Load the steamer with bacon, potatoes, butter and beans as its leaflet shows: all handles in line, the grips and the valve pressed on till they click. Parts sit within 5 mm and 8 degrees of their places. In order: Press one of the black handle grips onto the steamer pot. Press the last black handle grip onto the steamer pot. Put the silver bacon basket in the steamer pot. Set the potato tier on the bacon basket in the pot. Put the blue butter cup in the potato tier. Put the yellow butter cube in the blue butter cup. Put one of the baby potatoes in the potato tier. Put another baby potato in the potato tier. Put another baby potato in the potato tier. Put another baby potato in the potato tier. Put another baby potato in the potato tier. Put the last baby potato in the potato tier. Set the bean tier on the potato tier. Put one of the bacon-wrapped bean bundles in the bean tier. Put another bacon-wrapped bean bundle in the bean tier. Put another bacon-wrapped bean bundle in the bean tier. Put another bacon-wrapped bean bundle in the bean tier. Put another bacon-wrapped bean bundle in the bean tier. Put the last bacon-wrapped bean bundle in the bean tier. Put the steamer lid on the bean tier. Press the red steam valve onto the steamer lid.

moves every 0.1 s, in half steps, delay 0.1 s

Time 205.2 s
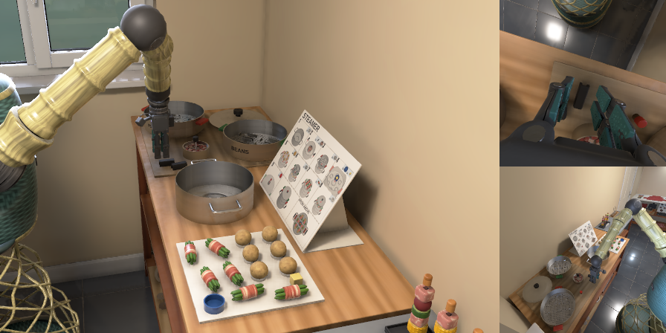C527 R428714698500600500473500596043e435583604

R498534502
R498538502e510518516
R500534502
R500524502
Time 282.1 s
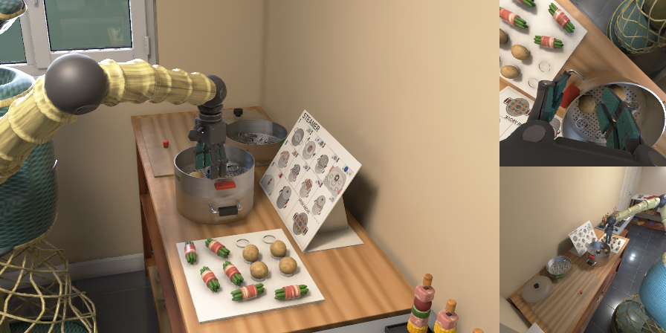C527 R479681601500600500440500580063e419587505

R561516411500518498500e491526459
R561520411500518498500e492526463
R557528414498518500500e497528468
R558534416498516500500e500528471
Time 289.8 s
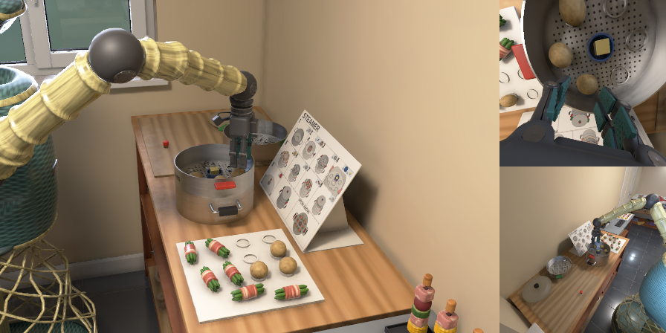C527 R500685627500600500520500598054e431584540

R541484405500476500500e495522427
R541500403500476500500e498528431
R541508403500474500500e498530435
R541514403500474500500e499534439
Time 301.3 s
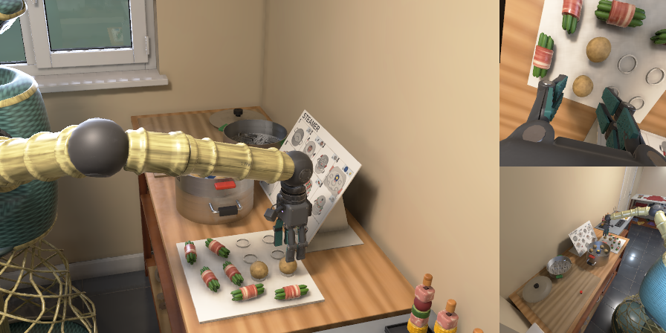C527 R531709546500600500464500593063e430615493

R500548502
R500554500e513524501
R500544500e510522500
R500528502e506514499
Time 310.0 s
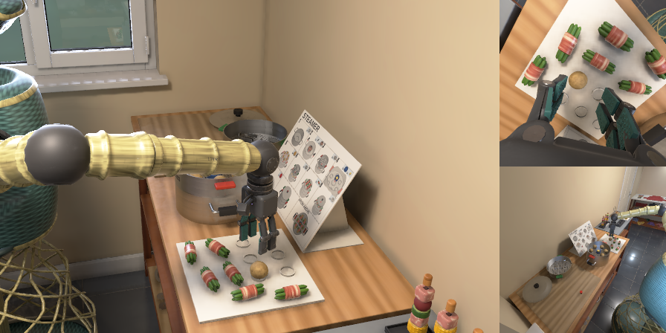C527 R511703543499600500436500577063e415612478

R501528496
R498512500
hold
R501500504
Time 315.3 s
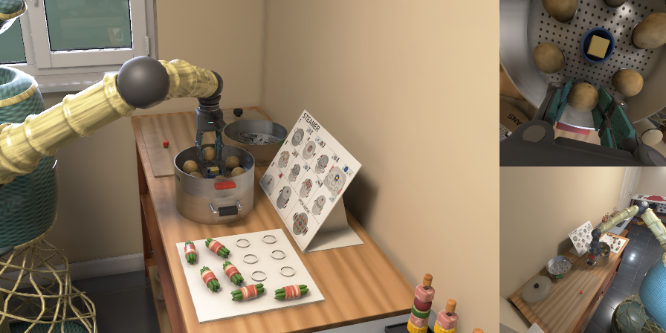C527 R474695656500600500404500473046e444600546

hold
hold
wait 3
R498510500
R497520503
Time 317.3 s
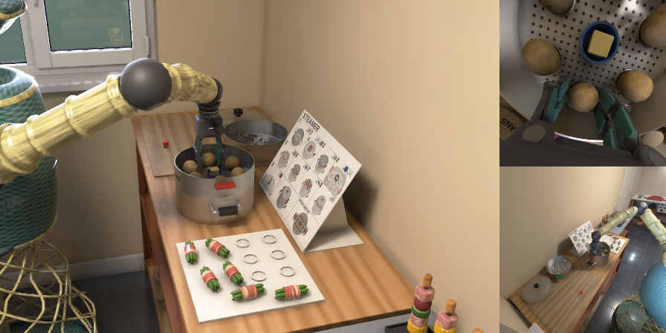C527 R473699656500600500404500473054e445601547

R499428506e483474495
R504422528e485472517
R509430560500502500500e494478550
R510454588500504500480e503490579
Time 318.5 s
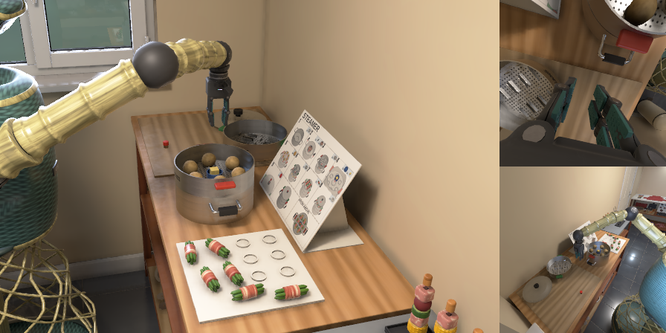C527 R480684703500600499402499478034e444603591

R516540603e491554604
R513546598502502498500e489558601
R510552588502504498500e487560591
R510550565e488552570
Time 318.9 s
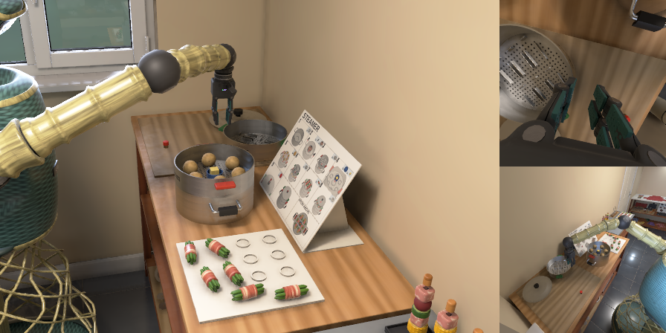C527 R482692725499600500402499480034e442615614

R506540538e494536540
R503526516
R503514503
hold
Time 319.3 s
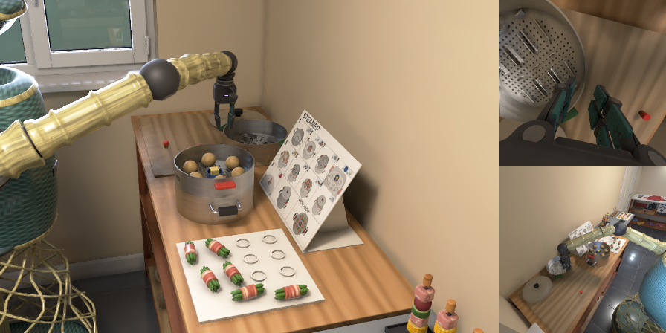C527 R484701735499600500402499482034e441624624

hold
hold
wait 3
R500500498
hold
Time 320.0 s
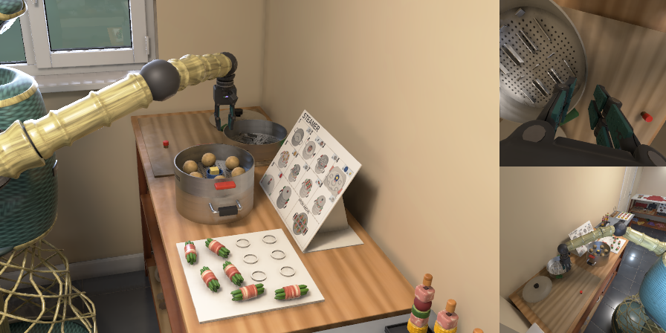C527 R484702735500600500402500481034e441624624

hold
hold
R500516500
R500534498
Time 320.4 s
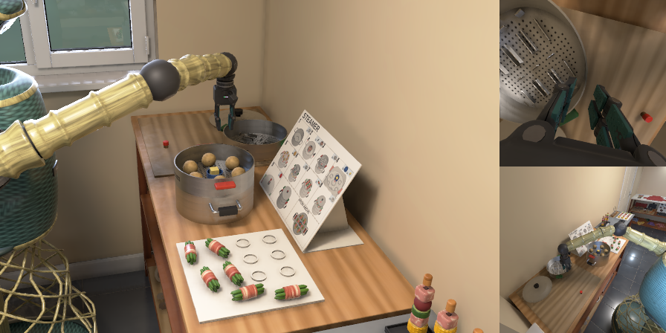C527 R484702735500600500402500481034e441624624

R498550498
R500556498
R500548498
R500532500e507520503
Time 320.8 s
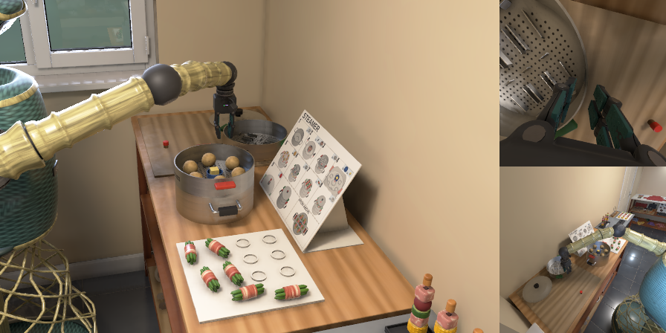C527 R484712734500600500402500481034e442628625

R498514500e504512501
Re502502500
hold
R500500500500502500466
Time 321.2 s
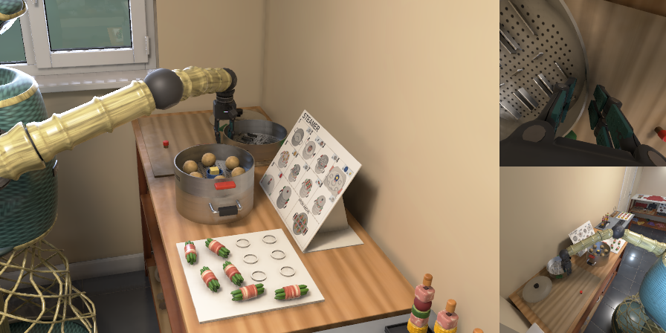C527 R484716734500600500402500481034e443630625

hold
hold
hold
R500494498
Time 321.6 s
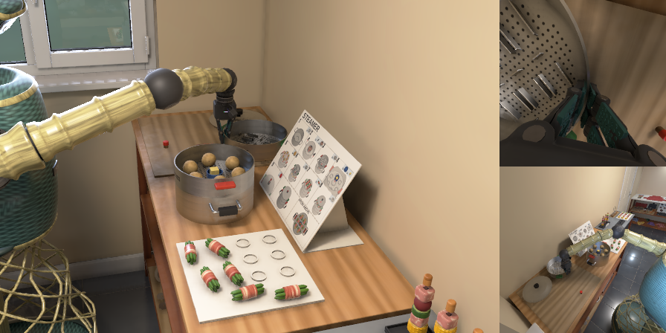C527 R484716734500600500402500482006e443630625

R500478498
R500456498
R496428493500502498500e494462489
R495402485499504496500e491444477
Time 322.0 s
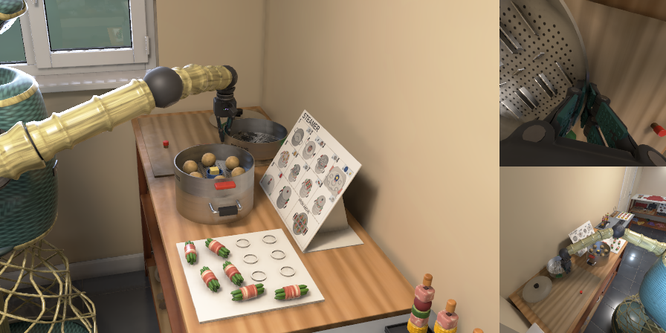C527 R484712734498600500402498482006e442629624

R490392471501508496500e492428463
R483396459501512496500e492420451
R480408443499516496500e493418436
R475418430499518496500
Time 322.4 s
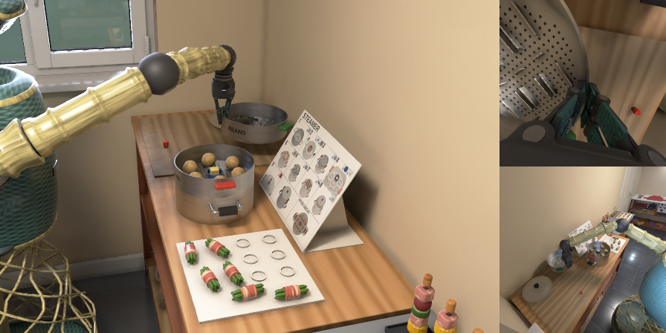C527 R481691728499600500401499488006e441615617

R470430418499522496500
R467442411499524496500
R466456407499526496500e484430407
R465466403499526494500e482436404
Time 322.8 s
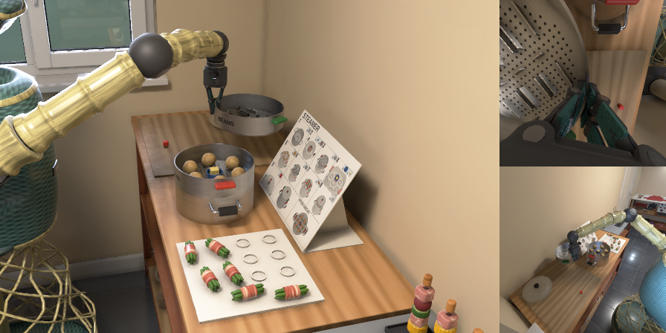C527 R475677711499600500400499505006e439598599

R464474399497528497500e478438405
R462478398497528497500e472440408
R462484398497528497500e466444409
R462488398497528495500e462446410
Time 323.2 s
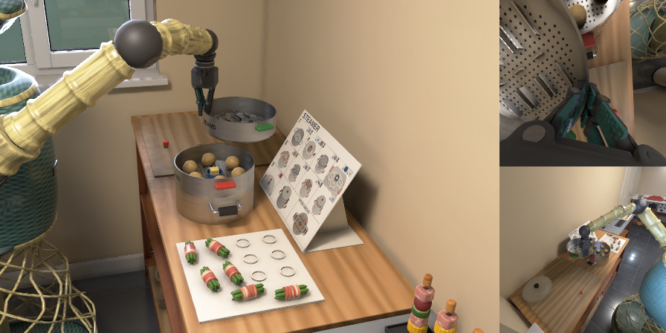C527 R467671690500600499404500527006e435586578

R462490396497528495500
R462494398497528497500
R464502406497526497500e459464423
R470512414497522495500e465472434
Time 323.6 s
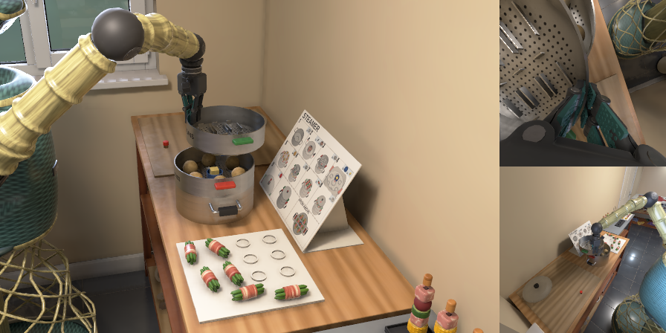C527 R459670668501600499412501547006e427576558

R479518441497514497500
R489520468497508497500
R496516491
R498506498
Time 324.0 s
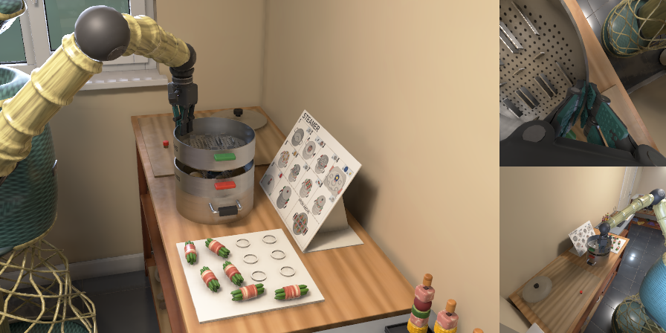C527 R454674654501600500418501558006e423573547

hold
hold
R500498500495500495500
hold
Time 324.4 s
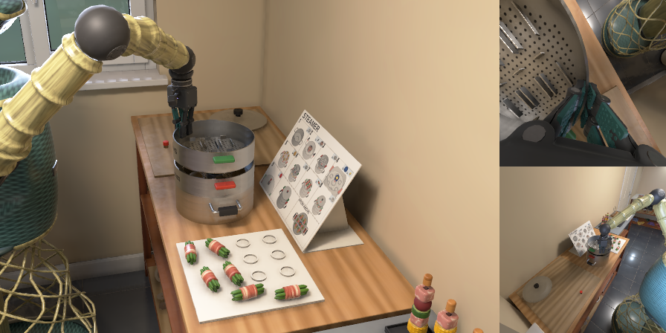C527 R454675654502600499418502558006e423573547

hold
hold
hold
R500504498499498494500
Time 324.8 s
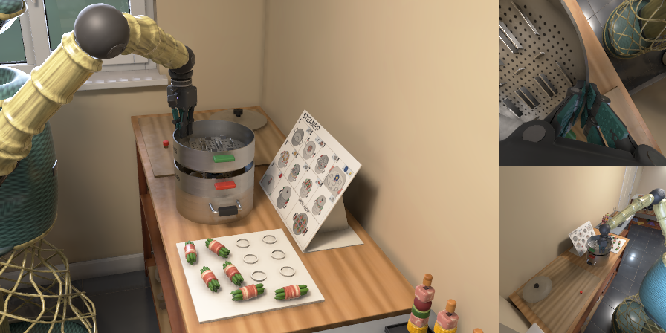C527 R454675654502600498418503558006e423572548

R498510498501496494500
R498514498
R500516498
R500516500
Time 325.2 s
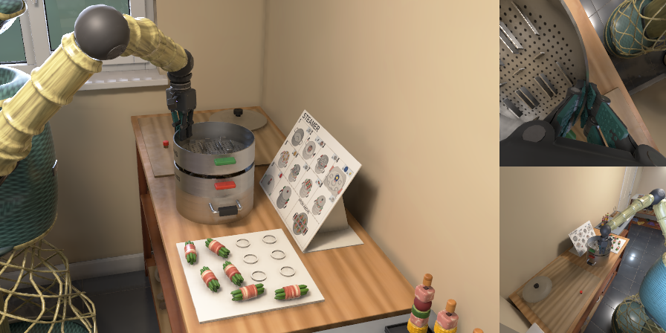C527 R454678654504600500417503556006e423573548

R498512502
R498504500
hold
hold
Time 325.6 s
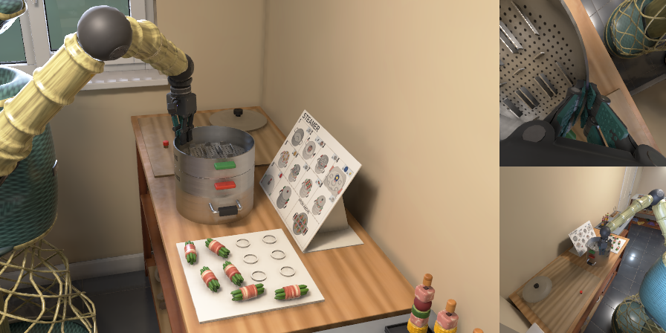C527 R454681654504600499417503556006e424573549

R500500500500500500513
hold
hold
hold
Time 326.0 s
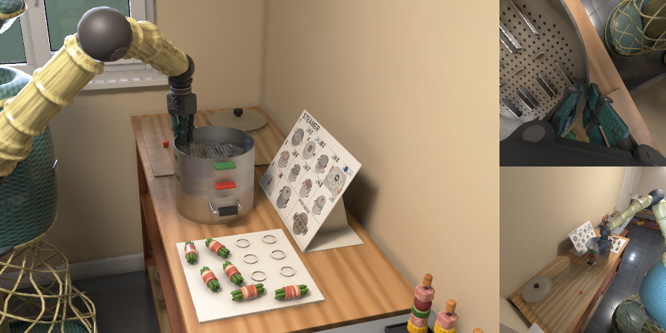C527 R454681654503600500417502556019e424574548

R498490500
R500474500e494498491
R500452498500498500500e488494484
R501434494e481486477
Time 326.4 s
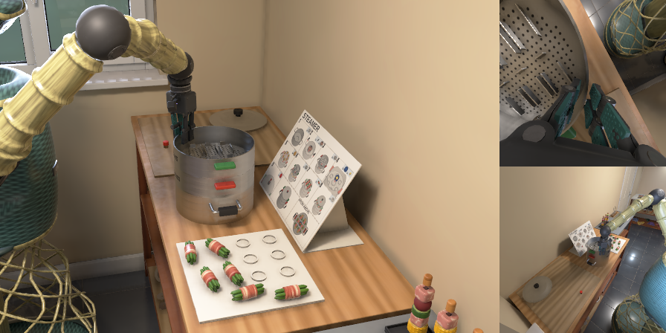C527 R454678654504600499417503556019e423573548

R504432471500494500500e479488457
R509446437498486500500e480500426
R513466409498478500529e484514405
R515484399500476502500e486524397
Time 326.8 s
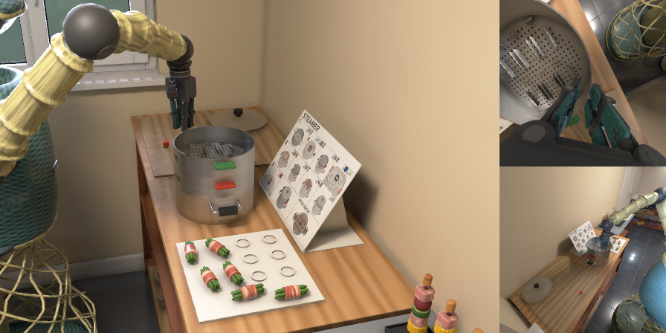C527 R454665647504600499414504551019e419571538

R513498397500476502500e486530397
R513506397498474500500e487536401
R512510395498474500500e484540403
R514514395498476502500e482544406
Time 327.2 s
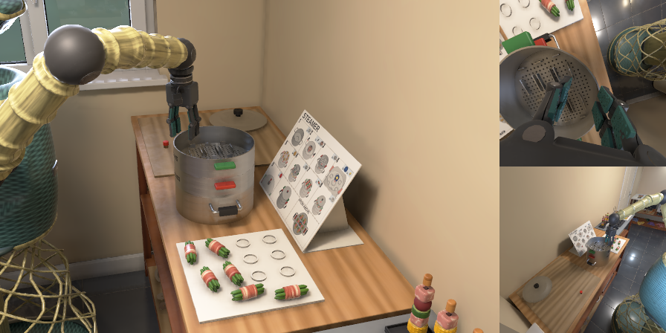C527 R457663624503600500406503534048e416578515

R515518397498476502500e479548408
R513522399498476500500e475548413
R513528399498476500500e474552416
R514532401498476500500e475554419
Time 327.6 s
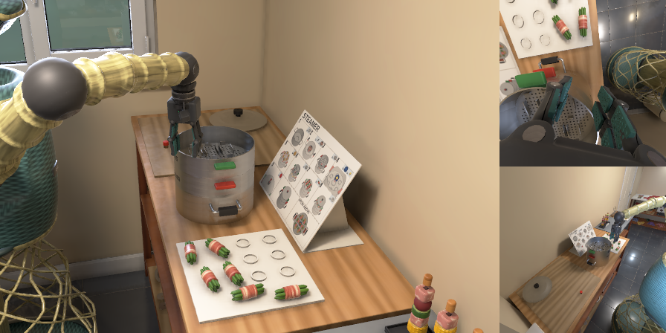C527 R460667602502600501401502516048e411588494

R512542403498476502500e474558426
R513548409498478500500e475558432
R513558416498480500500e477560438
R510568422498482500500e480558445
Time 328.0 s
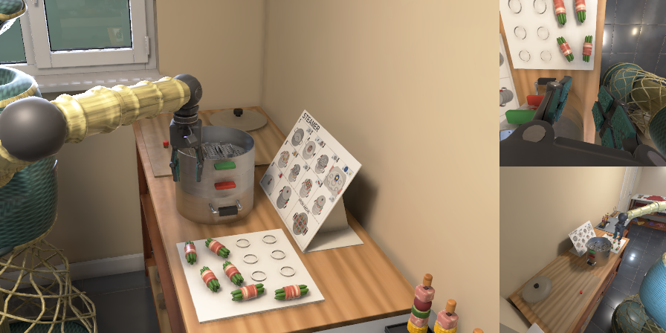C527 R463676580501600501400501498048e405601476

R508580433498484500500e486558454
R507586447498488500500e493552465
R504592462498490500500e499546476
R503590477e507538486
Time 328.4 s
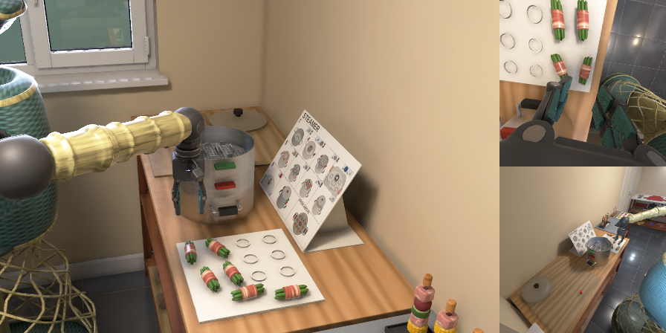C527 R465693565500600500401500486048e402614466

R501576487500496500500
R501552494
R500530498500500498500
R498514502
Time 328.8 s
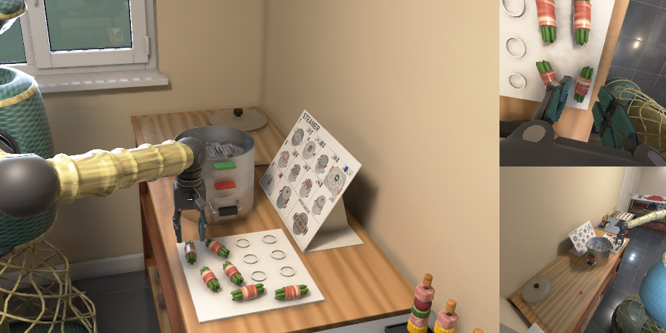C527 R466710561499600500402499482048e403620464

R498504502
hold
hold
hold
hold
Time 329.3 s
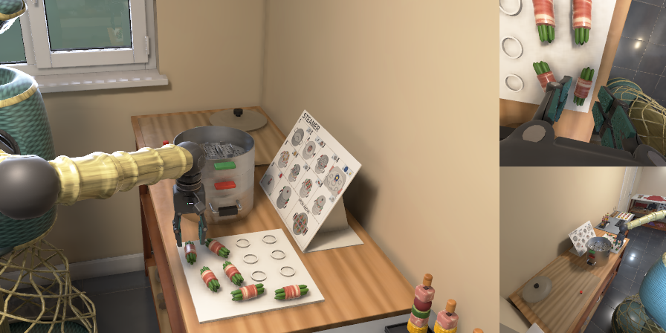C527 R466711561500600500401500483048e404621464

hold
R498498502
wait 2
R500500502
R500502502
R498512502
R497524503
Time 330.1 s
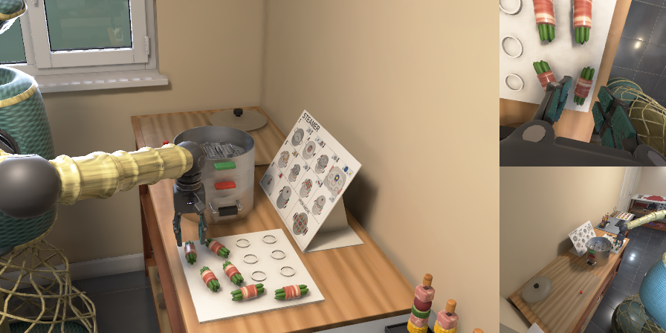C527 R466712562500600500401500483048e404621464

R498534502
R498540502e513518501
R498536500
R500524500500502500500
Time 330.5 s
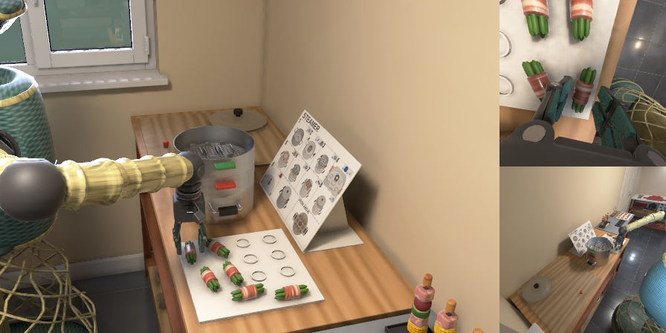C527 R465720562500600500402500483048e406623465

R500510502
R498502502500500500500
hold
R500500500500500500481
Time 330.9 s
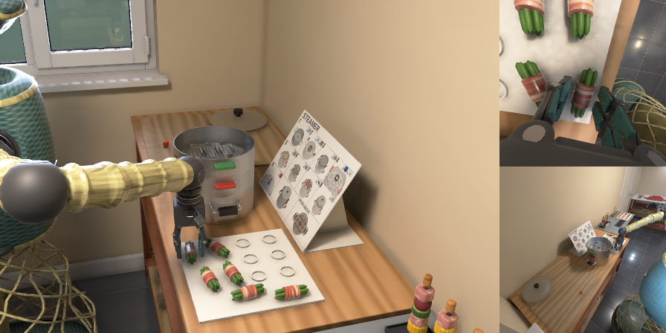C527 R465722562500600500401500483048e407624465

R500500500
hold
hold
R500496500
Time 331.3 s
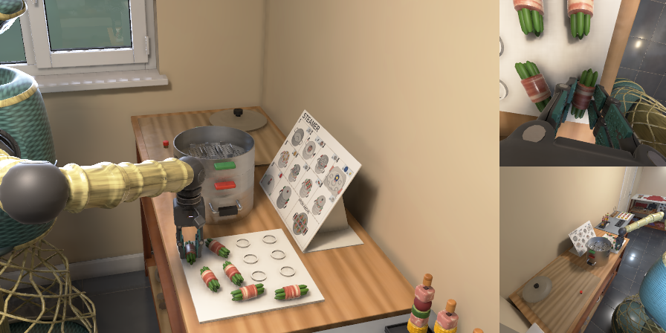C527 R465722562500600500401500483031e407624465

R500480502
R500460502
R499434504e485482499
R502412508e481474498
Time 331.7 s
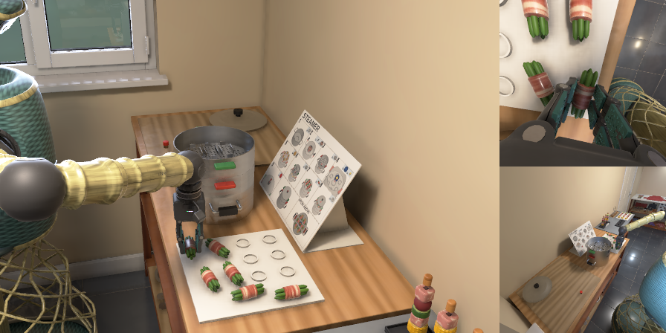C527 R465716562500600500401500483031e406622465

R502402512e482466502
R504396518e488460511
R505398525500498500500e496458519
R507402533e501456526
